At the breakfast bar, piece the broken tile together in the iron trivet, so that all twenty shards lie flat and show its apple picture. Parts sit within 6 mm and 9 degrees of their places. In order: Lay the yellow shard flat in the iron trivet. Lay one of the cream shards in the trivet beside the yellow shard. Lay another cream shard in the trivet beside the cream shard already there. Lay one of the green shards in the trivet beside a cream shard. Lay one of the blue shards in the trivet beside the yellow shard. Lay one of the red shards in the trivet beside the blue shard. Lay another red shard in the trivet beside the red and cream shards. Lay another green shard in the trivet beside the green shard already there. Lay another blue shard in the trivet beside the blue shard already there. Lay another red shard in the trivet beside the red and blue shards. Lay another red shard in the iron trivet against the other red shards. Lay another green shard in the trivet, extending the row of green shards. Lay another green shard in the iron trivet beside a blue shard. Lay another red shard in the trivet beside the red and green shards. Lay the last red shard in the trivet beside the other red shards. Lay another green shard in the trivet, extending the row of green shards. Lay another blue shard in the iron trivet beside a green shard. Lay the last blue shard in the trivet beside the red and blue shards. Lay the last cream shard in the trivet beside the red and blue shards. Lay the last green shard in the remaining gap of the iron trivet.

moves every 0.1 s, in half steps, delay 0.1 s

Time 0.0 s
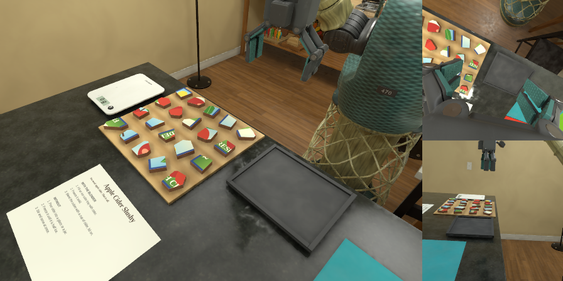C543 R540564377501600500578500437112e548496496

hold
R491504514500502500500
R472510535500504500500
R455518558500506500500
R443528571500508500500e473522567
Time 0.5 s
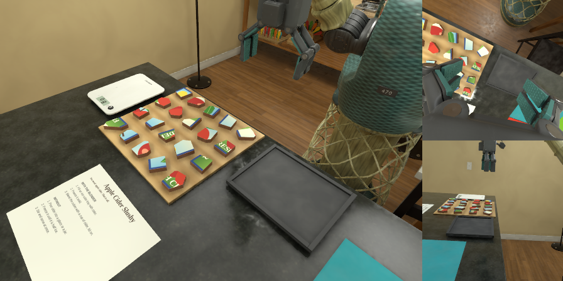C543 R533567386501600500576500435112e546497503

R441534573500510500500e469528571
R441536571500510502500e473530569
R443538571500510502500
R445536571500510500500
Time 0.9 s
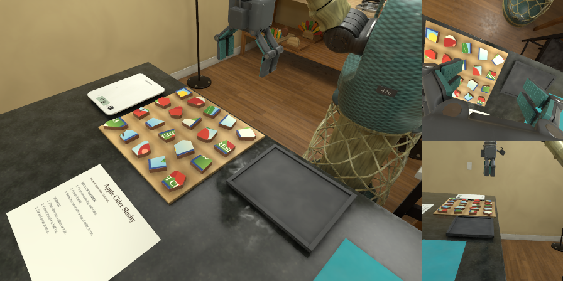C543 R520575402500600500571499429112e540503518

R445536571500508500500e481532563
R445538571502508502500e479536563
R443540569502508502500e481538559
R445538567500508500500e485538559
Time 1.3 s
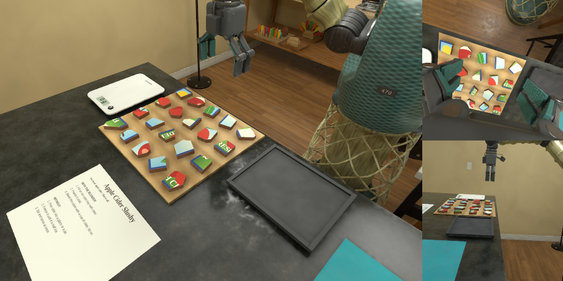C543 R510583415500600500567500425112e536511532

R447538567500508500500e487538557
R449538566502510502500e487540555
R449540564502510502500
R451542562502508500500
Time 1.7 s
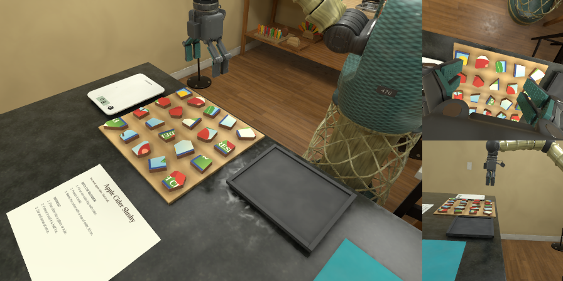C543 R499592430500600500561500421112e533520545

R456544554500506500500
R466548544500506502500e490538535
R479544527e489530521
R490534510e492518506
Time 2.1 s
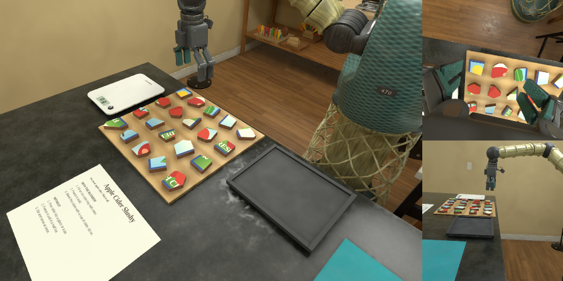C543 R491602440500600499558499419112e531528553

R498522502
R502512500
R502504500
hold
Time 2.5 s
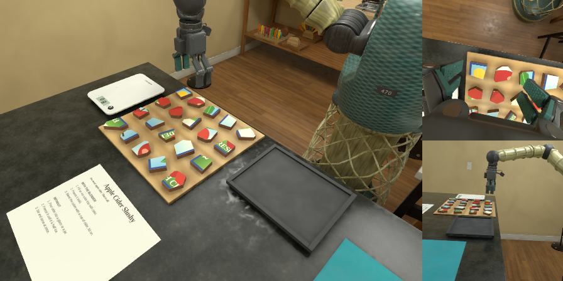C543 R491605440500600500558500419112e531530553

R502500498
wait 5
R502498498
hold
hold
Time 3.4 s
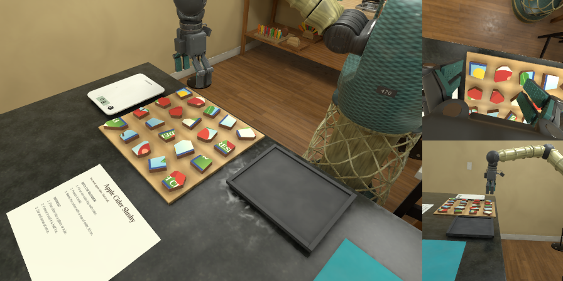C543 R491605440500600500558500419112e531529552

R502498500
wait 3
R488508509500500500460
R473520517500500500460
R461530524500500500460
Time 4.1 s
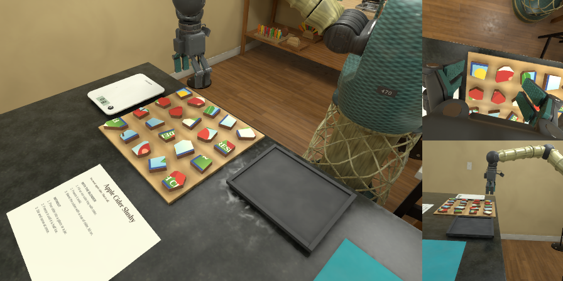C543 R487608443500600500558500419076e530531553

R459536526500500500467e486532511
R471532519
R486524511
R496514504
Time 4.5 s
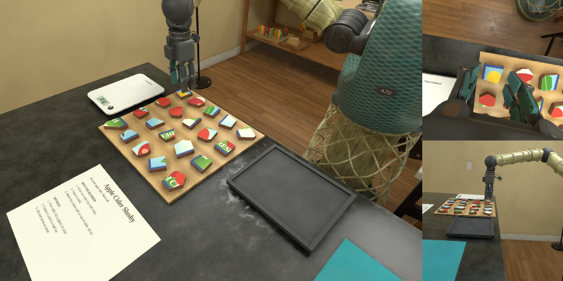C543 R482614446500600499558499419056e528536556

R502508500
hold
hold
hold
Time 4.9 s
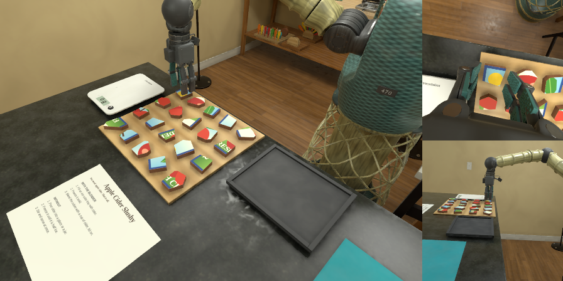C543 R482615447500600500558500419056e528536556

R502508498
R502516498
R502516498
R502512500
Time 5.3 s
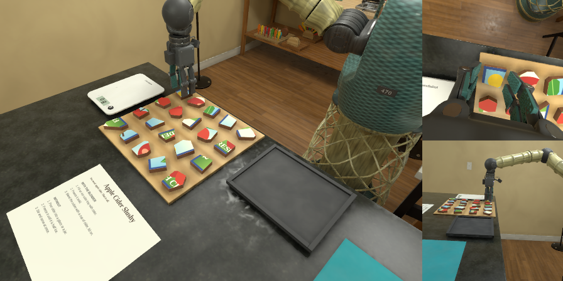C543 R482618446500600500558500419056e528537555

R502506500
R502502498
hold
hold
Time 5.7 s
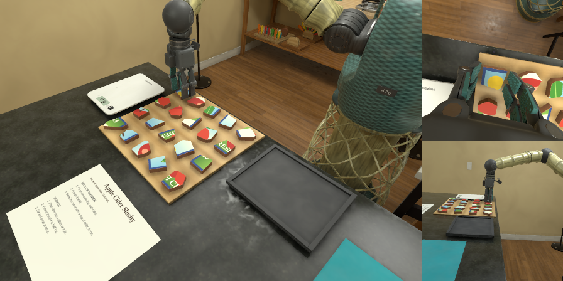C543 R482619446500600500558500419056e527537555

hold
R500498500500500500487
hold
hold
R502500500500500500495
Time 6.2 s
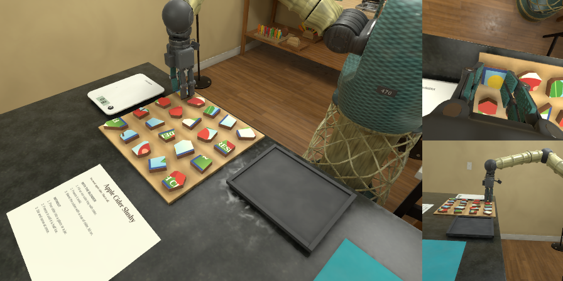C543 R482619446500600500558500419046e527537555

hold
hold
R502500500500500500510
R502502500500500500507
hold
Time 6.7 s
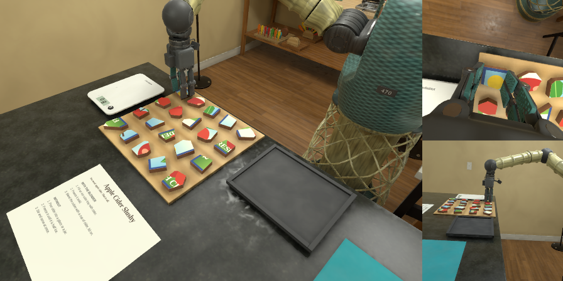C543 R482620446500600500558500419056e527537555

hold
hold
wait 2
R502498500500500500490
hold
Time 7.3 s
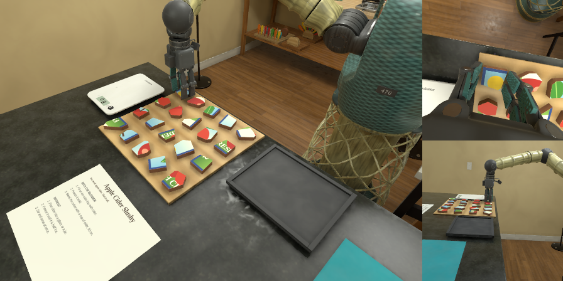C543 R482620446500600500558500419053e527537555

hold
hold
hold
R502500498500500500495
hold
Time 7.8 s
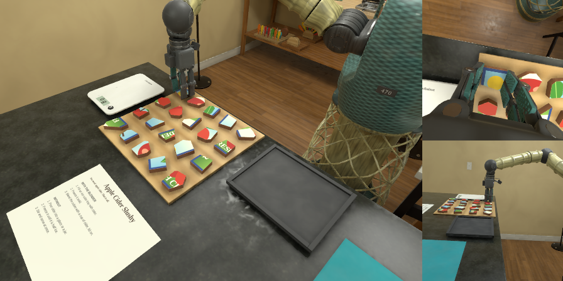C543 R482620446500600500558500419046e527537555

hold
hold
R504486494502496500500e500498496
R511472483502488500500
R530470453500466500500
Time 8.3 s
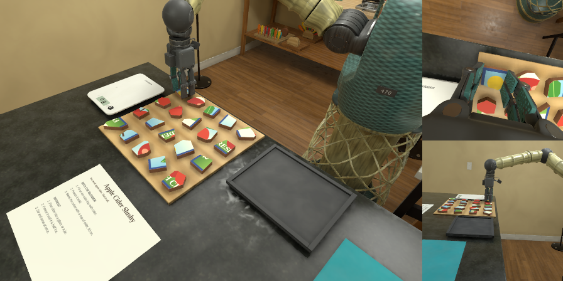C543 R482617445500600500562500421046e527536554

R550474420500444500500e491470440
R559482401500432502500e488470424
R561488397500428500500e488474418
R561492399500428500500e490478416
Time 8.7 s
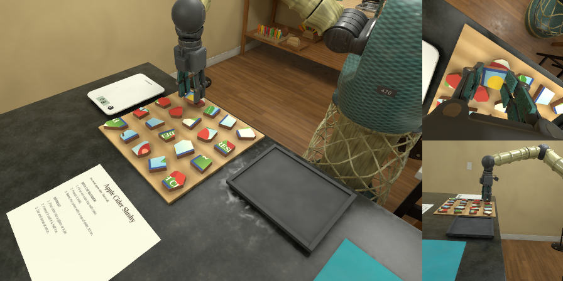C543 R493613425500600501591501458046e525529538

R561494401498428500500e492482414
R561496399498426498500e492486414
R561494397498426498500e494490410
R561496397498426500500e496492408
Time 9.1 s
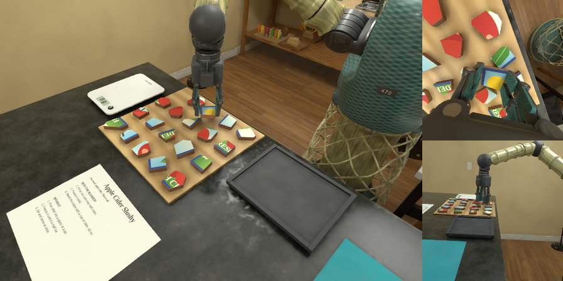C543 R506612404500600501599500511046e523525519

R561498399498428500500e498496408
R561496399500428500500e500500408
R561496399500426500500e502504406
R561496399498426500500e506506406
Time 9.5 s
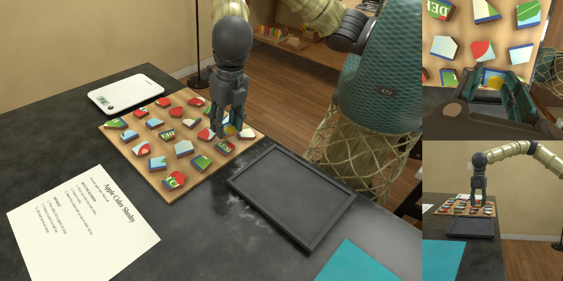C543 R520611379500600501575499567046e523525498

R561498399498428500500e508510408
R561498399498428500500e510514405
R559498399498426500500e514516405
R559498399498426500500e518518403
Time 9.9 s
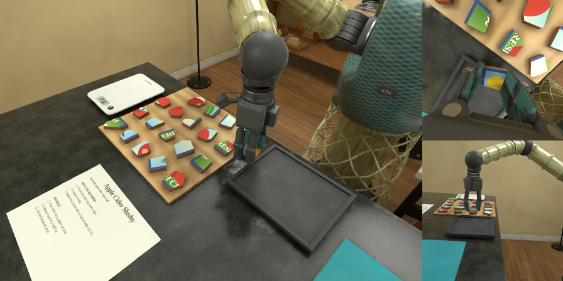C543 R531611360500600500535500593046e525527477

R561498399498428500500e522520403
R561500399498428500500e524524403
R559502399500428502500e528530403
R559504399498428502500
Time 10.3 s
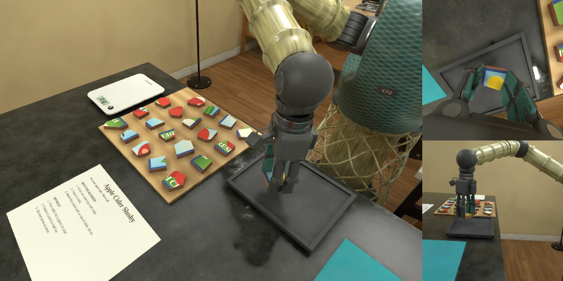C543 R543611337500600501482499598046e530533455

R558506403498430500500
R545508426498444500500
R530510451498464500500
R513510475498482500500
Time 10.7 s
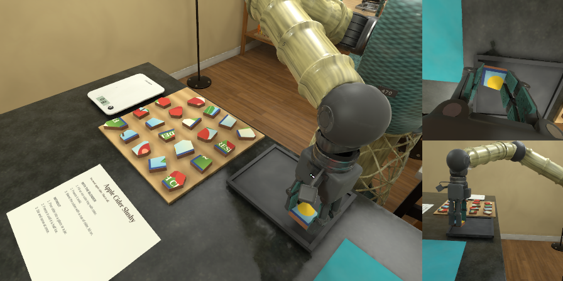C543 R553613321500600500444500583046e536538439

R504508492
Re496508500
R500500502500500500500
hold
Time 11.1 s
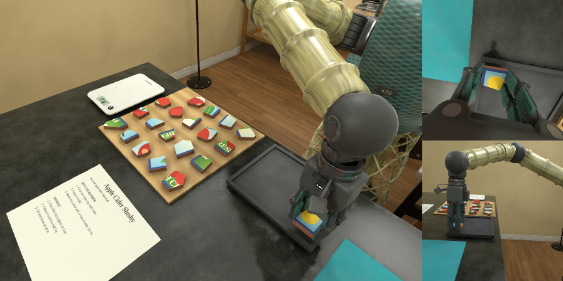C543 R553614320500600500441500581046e536540438

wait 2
R500500500
hold
R500502500
R500500500
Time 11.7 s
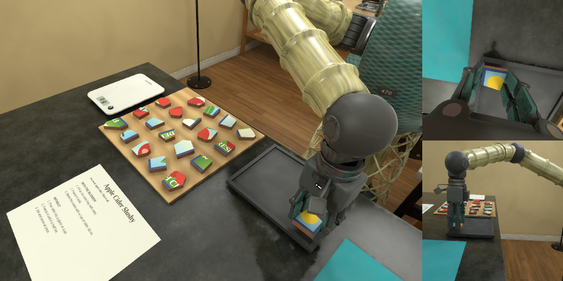C543 R553614320500600500441500581046e536540438

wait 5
R500500500
R498502500
R496504500500502500500
R498506500
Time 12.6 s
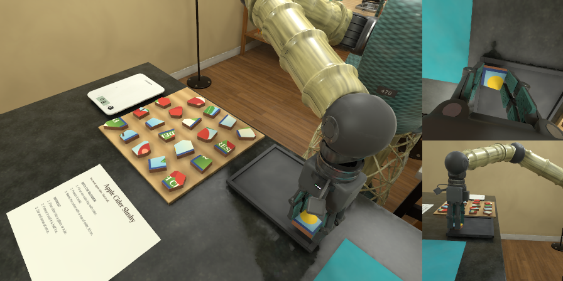C543 R552615320500600500442500581046e536540438

R500508500
R502510500
R502510500
R500510500
